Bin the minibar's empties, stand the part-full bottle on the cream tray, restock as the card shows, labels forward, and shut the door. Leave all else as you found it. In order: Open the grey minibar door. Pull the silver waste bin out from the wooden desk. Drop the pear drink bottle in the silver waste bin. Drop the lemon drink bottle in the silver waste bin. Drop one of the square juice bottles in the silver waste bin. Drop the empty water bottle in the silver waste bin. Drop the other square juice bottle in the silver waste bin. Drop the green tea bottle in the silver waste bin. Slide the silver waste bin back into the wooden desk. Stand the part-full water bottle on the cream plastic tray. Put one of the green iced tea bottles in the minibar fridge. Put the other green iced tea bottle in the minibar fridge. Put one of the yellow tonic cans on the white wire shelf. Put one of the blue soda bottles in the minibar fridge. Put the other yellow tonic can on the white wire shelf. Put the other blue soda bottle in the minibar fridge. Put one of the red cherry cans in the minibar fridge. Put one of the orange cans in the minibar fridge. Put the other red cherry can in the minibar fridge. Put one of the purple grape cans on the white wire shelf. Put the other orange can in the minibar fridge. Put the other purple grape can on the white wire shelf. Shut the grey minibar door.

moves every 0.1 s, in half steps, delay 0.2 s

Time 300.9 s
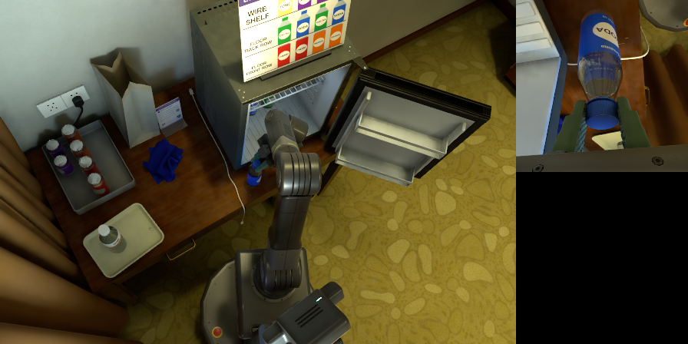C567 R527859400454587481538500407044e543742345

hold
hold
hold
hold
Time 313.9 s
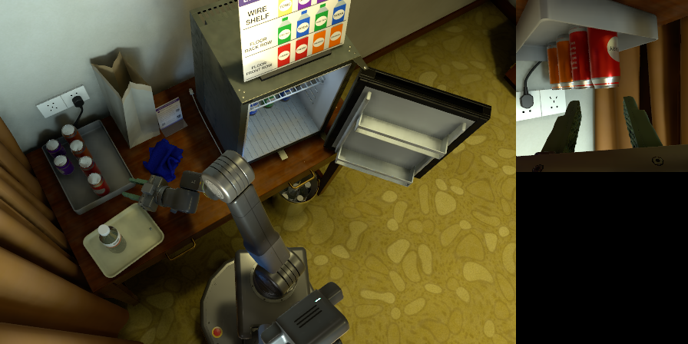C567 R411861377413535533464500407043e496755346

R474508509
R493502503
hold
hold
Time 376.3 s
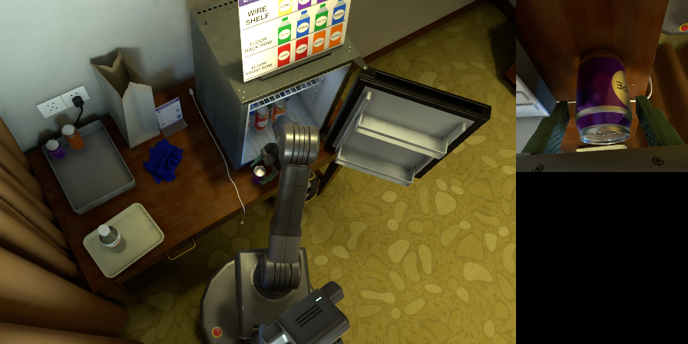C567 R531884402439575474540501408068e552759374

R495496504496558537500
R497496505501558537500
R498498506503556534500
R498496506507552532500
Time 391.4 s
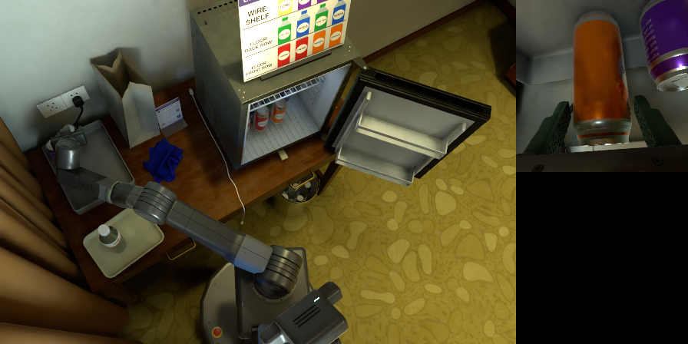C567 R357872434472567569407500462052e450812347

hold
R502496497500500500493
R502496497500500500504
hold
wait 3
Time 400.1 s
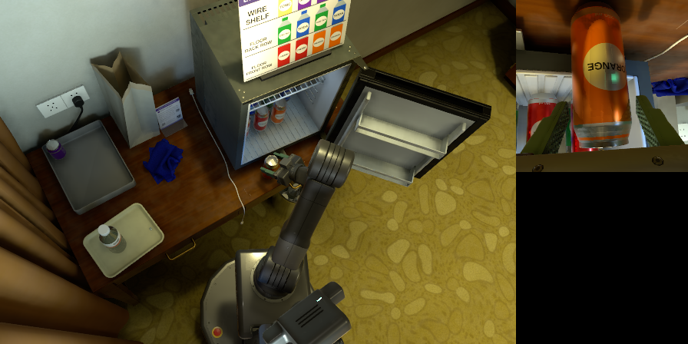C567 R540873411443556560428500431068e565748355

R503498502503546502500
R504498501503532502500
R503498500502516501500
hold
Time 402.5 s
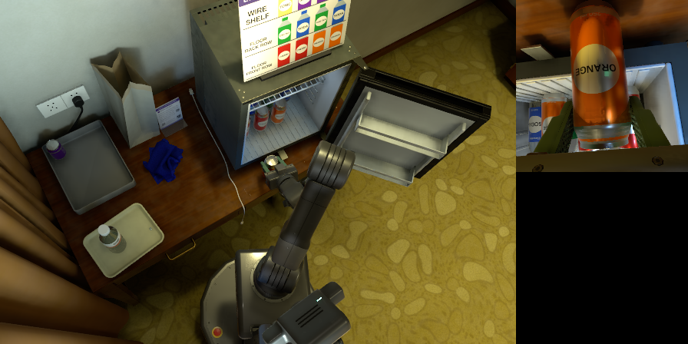C567 R541872411468553578407500462052e564746352

R543458533500502500500
R571468555500506500500
R589472571501508498500
R596474576501508498500
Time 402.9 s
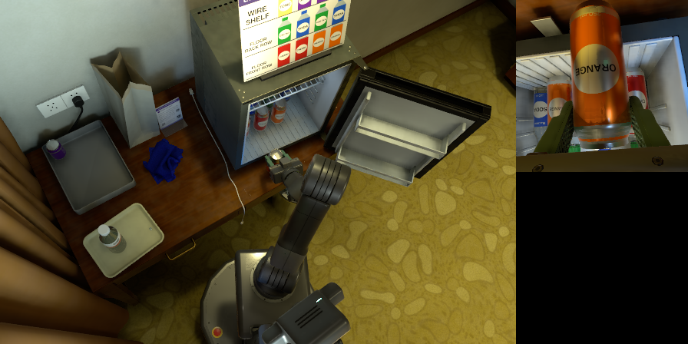C567 R548862416468553579407499463052e560741341

R589476571500506500500
R569480554500506500500
R546486535
R523492516
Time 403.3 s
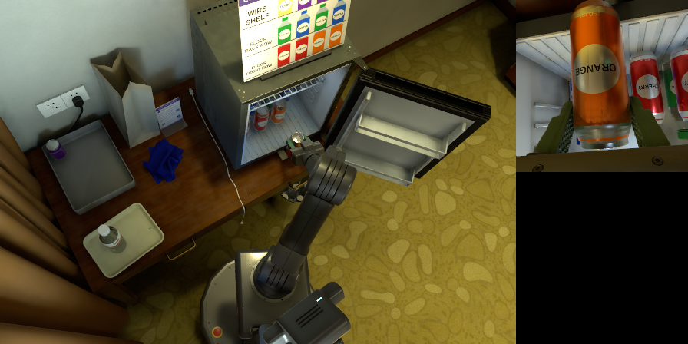C567 R568857432472553580406500467052e565743344

hold
hold
hold
hold
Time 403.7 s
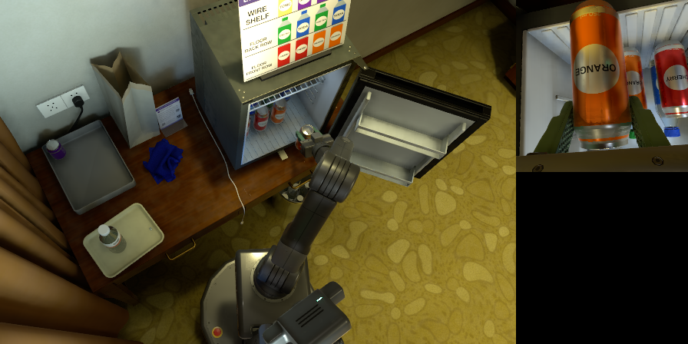C567 R572856436473553580405500468052e566744345

R494498525
R492500556
R490504583
R487504598
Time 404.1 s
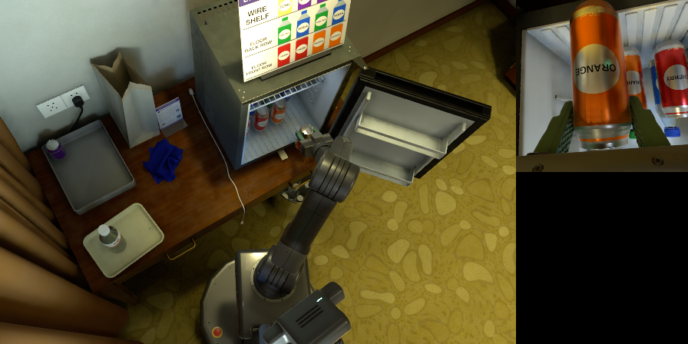C567 R572856439473553580405500468052e565745348

R485502604
R487502601
R486502586
R486502568
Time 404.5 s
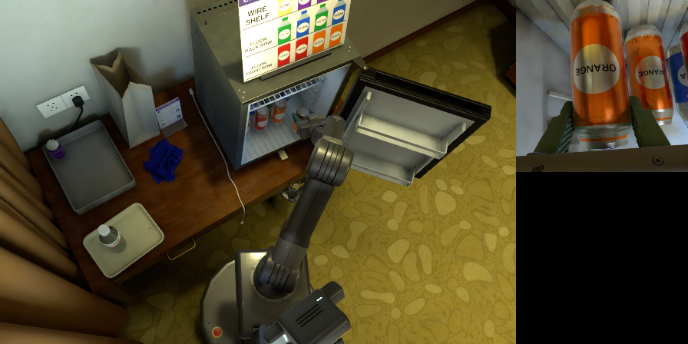C567 R569857461473553580405500468052e564752362

R487502542
R492506521
hold
R500498500
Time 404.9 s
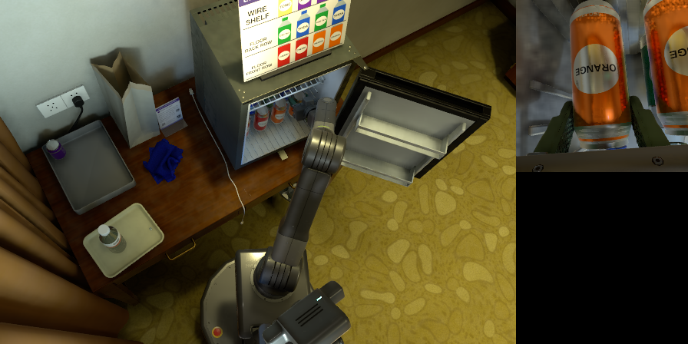C567 R566859474473553580405500468052e563756368

hold
hold
R500498497500500500510
hold
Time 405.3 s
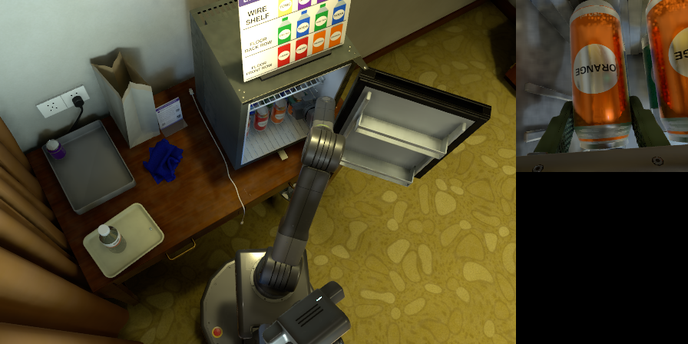C567 R566859475473553580405500468052e563756369

R498498499
hold
hold
hold
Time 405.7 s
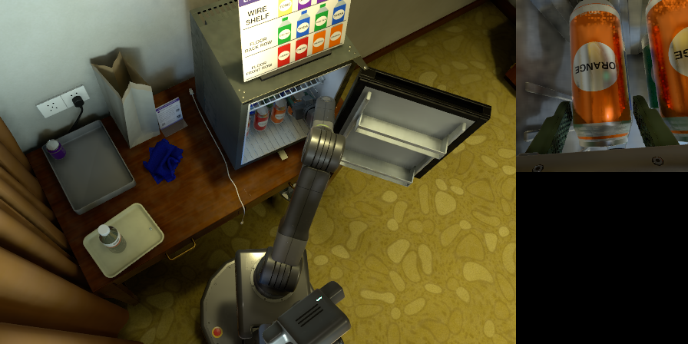C567 R566859475473553580405500468062e563756369

hold
hold
R508498471
R516498443
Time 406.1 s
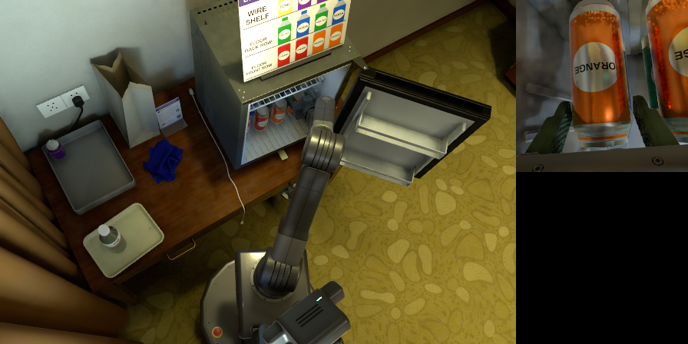C567 R566859475473553580405500468062e563756369

R516500416498500499500
R504506397495496497500
R469516392489488495500
R434528392483482490500
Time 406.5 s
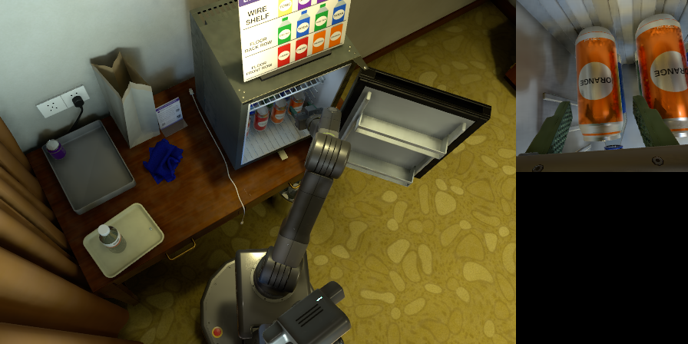C567 R569860458473555579405500467062e565751360

R414534393478478487500
R414532390476476485500
R418530388477474484500
R422530386477472481500
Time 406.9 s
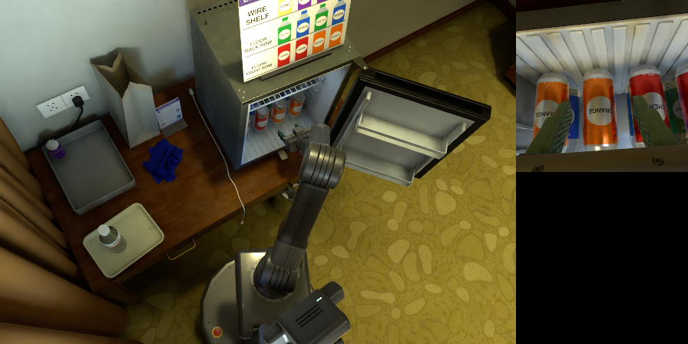C567 R553867435467568566412502453062e557745351

R424528382478468479500
R426524384480464476500
R423518387484460474500
R416512394490456473500
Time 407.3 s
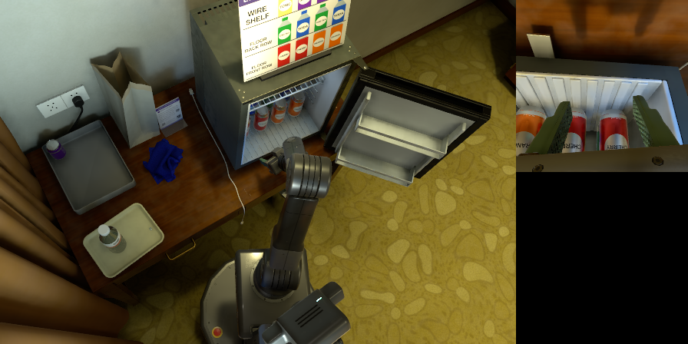C567 R537873410466582546425507434062e547741341

R402504413497450476500
R388496440502450480500
R376490471506456487500
R370484493508464496500
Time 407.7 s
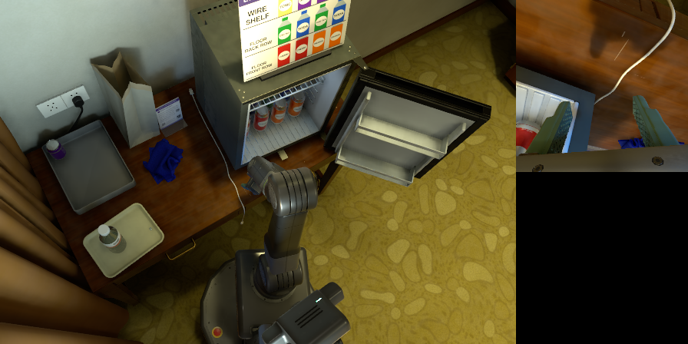C567 R516874392468589532455516412062e536738331

R367482511506472502500
R367482518505478506500
R366482523504484508500
R366482523503490510500
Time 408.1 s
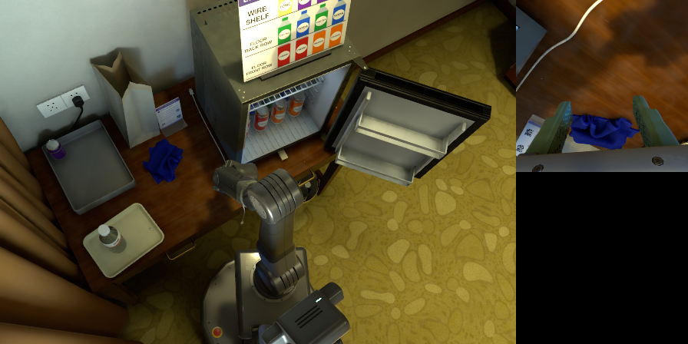C567 R487871393463588529476521405062e527739330

R366482523502492511500
R368482524502494511500
R368482524499496512500
R367482521499498512500
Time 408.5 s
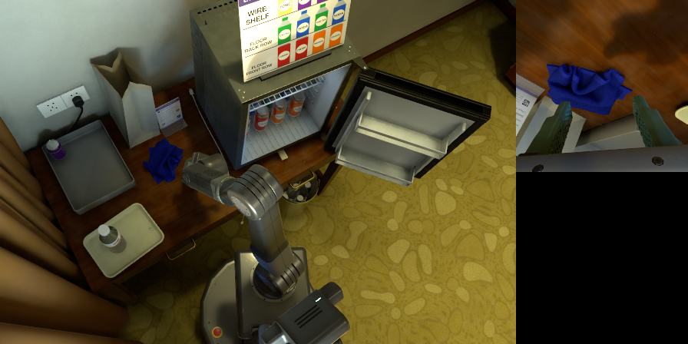C567 R458867397455585528481521404062e515743334

R367484521498500513500
R369486522498502513500
R369486522496504512500
R368486519495504514500
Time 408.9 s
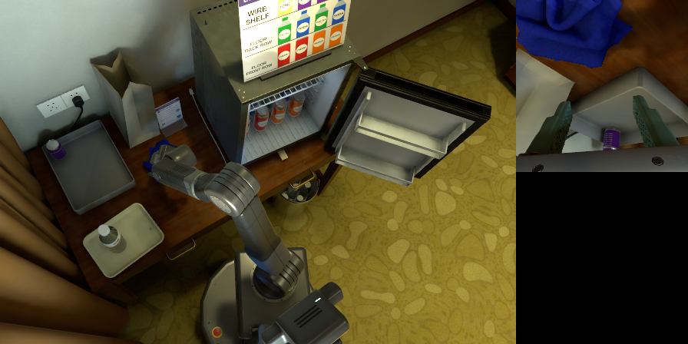C567 R429864402448582526480519404062e502749337

R368490519495506514500
R369492522495508514500
R369496522494508513500
R371498523492508514500
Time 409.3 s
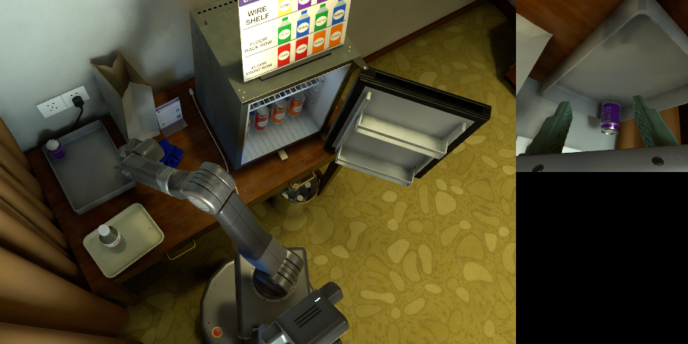C567 R400862405443578526475513404062e487759340

R371504526492510514500
R373510527492512514500
R382518532494512513500
R395524534495512511500
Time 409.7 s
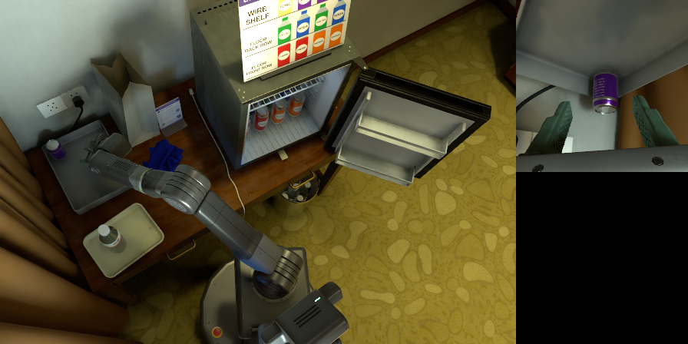C567 R371863410438574525468505406062e471774344

R425526530496508509500
R454524524498506506500
R481514516
hold
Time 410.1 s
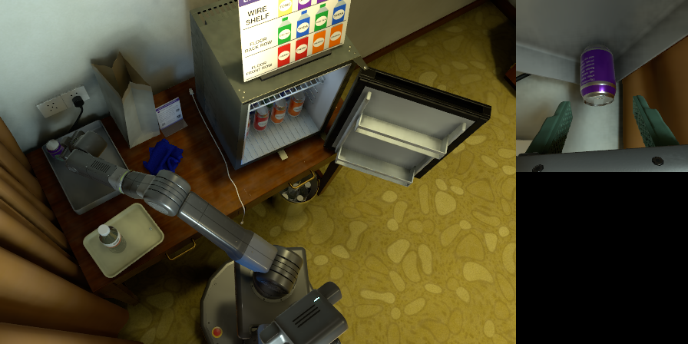C567 R354869415435571527462500408062e460791348

hold
hold
hold
hold
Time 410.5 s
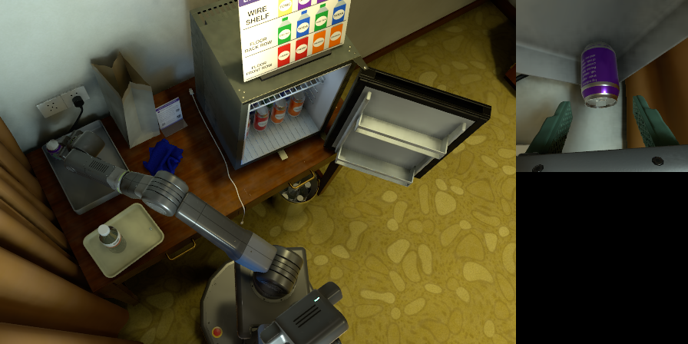C567 R353870416435571527461500408062e460792348

hold
R504496501
hold
hold
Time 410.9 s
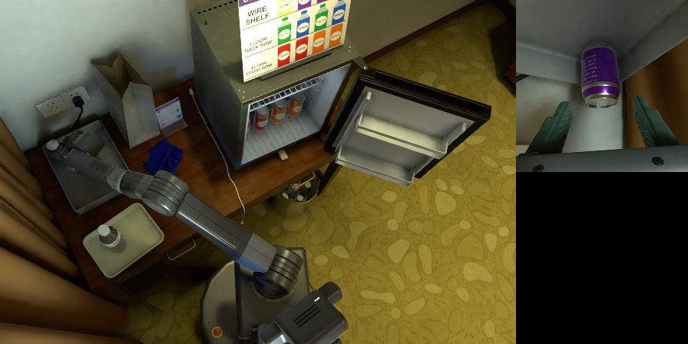C567 R353870416435571528461500408062e460792348

hold
R485516507
R468534514
R458546517
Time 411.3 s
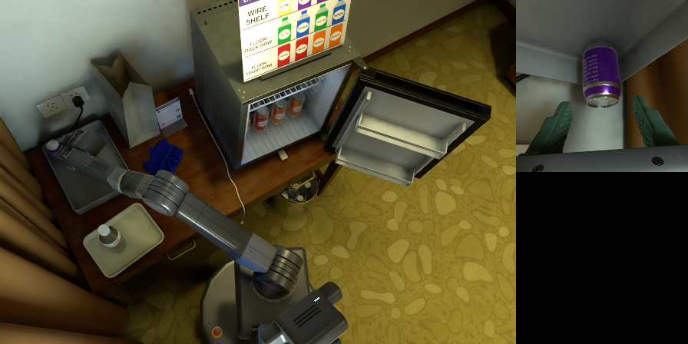C567 R352871417435571528461500408062e459794349

R460542515
R466538513
R473528510
R487514505
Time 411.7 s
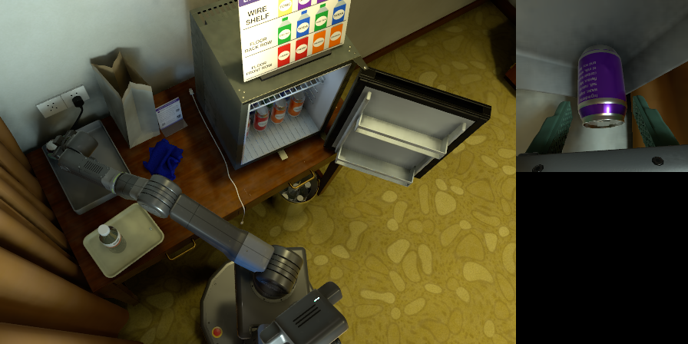C567 R343881421435571527461500408062e453811352

hold
hold
hold
hold
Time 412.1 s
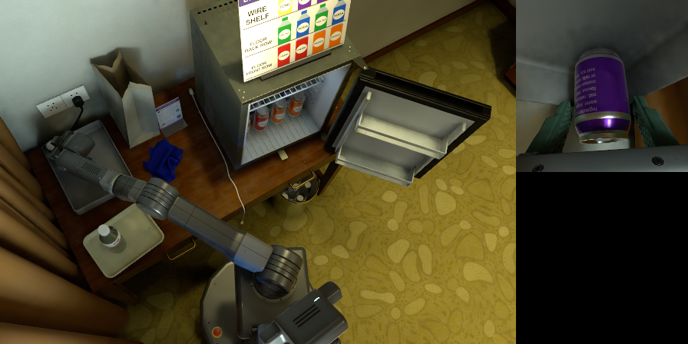C567 R341883422435571528461500408062e451816352

R501498498500500500484
hold
hold
hold
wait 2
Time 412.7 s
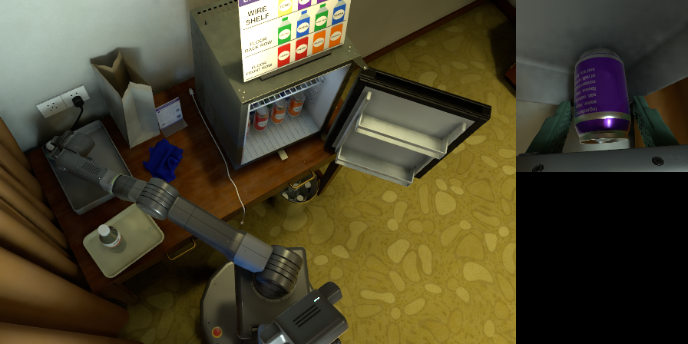C567 R341883422435571527461500408062e451816352

hold
hold
hold
R503496500500500500494
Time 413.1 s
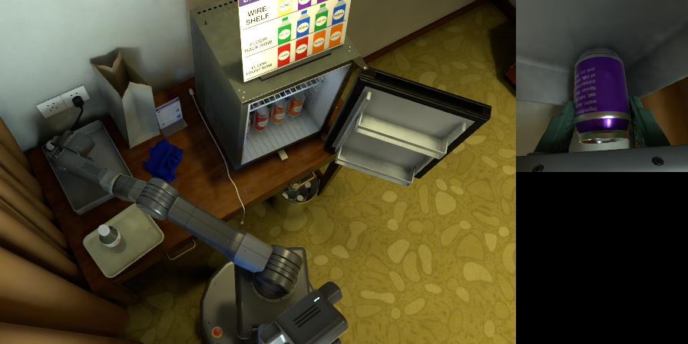C567 R341883422435571527461500408052e451816352

hold
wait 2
R502496497
hold
hold
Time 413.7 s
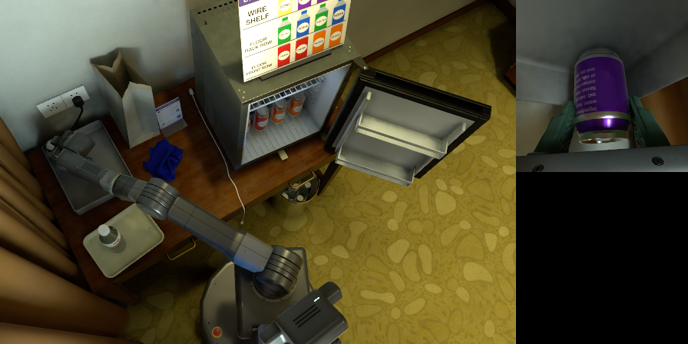C567 R341883422435571527461500408052e451816352

R501494498
hold
hold
R513484492
R526468487
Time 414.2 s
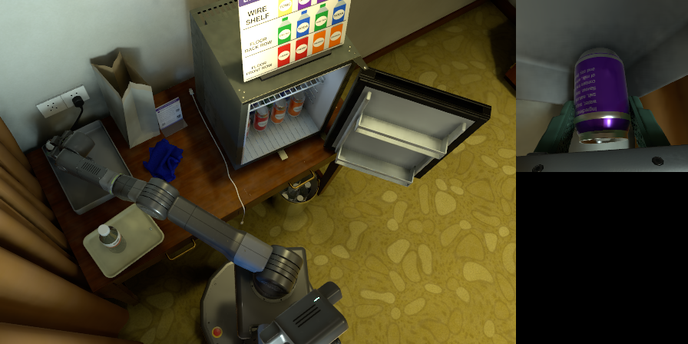C567 R341883422435571527461500408052e451817352

R546456481
R559454476499500502500
R560444474499502502500
R558436477500508500500
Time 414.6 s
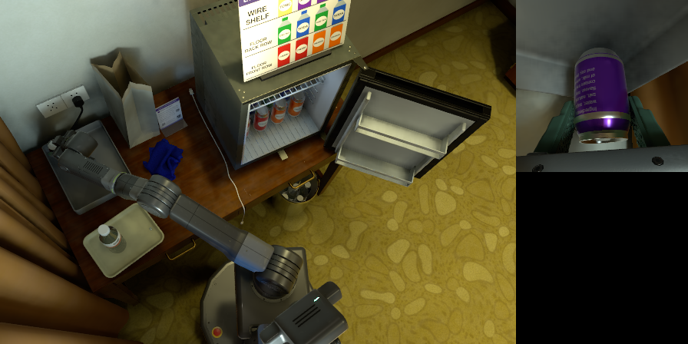C567 R348877419435571527461500408052e457799350

R563448476500524497500
R572466470500536497500
R570478467501538498500
R565482470500538500500
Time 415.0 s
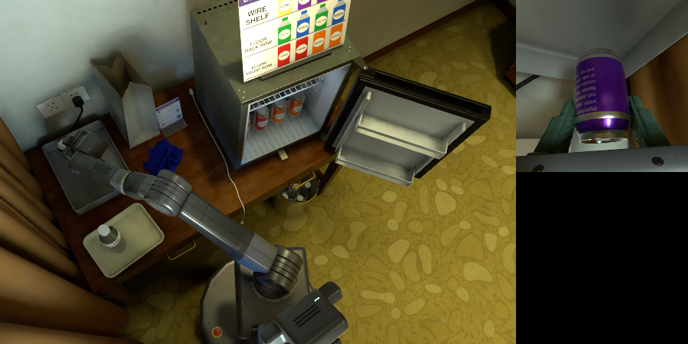C567 R361866414439571535450500413052e465781343

R567484471500538500500
R575484467500542500500
R593482463497550500500
R614482461497556500500
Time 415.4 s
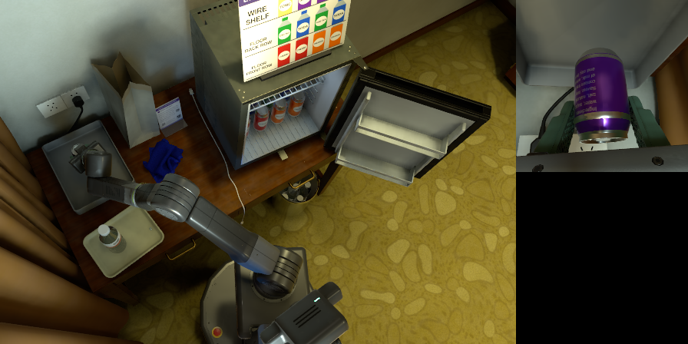C567 R376862407452572551428500431052e471770337

R628484461500560500500
R636486464500562500500
R641488468500560500500
R643492471500558500500
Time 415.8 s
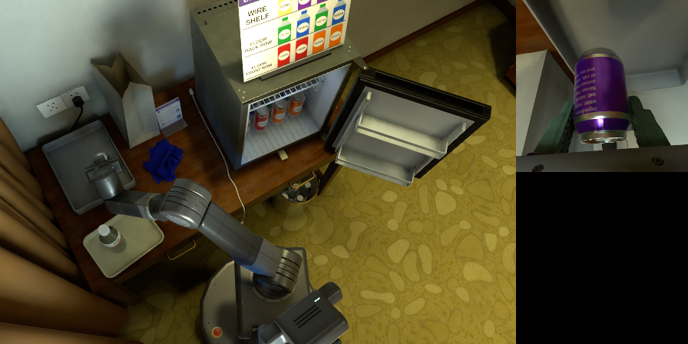C567 R401859399476572565406500466052e480760329

R643496474501554498500
R644498477501552498500
R644498480500550500500
R646500481501550498500
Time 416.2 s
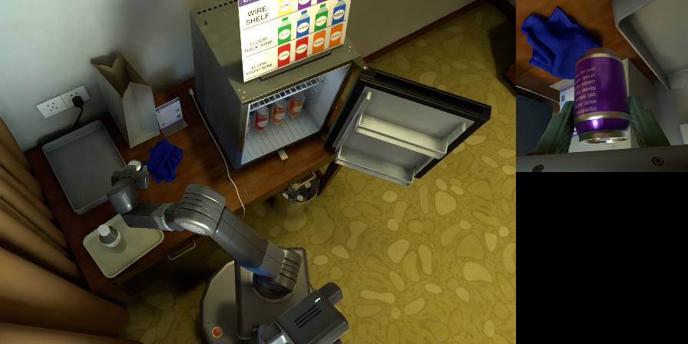C567 R431858393504571570400500506052e490752324

R646502481501550498500
R644502480501550498500
R643500481501548498500
R643502481500548497500
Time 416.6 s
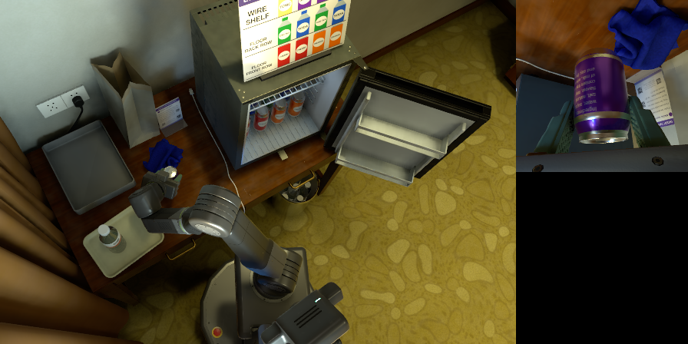C567 R462858388528571565409499541052e498747323

R644506484500546497500
R641510492501544498500
R636516506500540500500
R627524521498532499500
